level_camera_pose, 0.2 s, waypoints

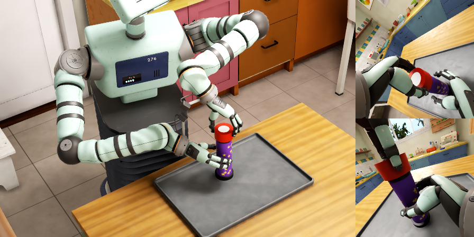R 71 1180 1344, 84 42 35, 39 0 -92, 60, tips 13 3 105, 18 75 105, 3 75 106. L 76 1087 1345, 0 100 3, -95 -1 31, 49, tips 14 -6 105, 18 -68 105, 4 -68 105. Base. Camera 1270, -3 61 79, 100 6 0
R518795586584542535539500408060t500500500i500500500m500500500 L519772586500600503405499531049t500500500i500500500m500500500 B500500500

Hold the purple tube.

R518795586584542535539500408051t500505500i500496500m500495500 L519772586500600503405499531035t501484499i499510499m500506499
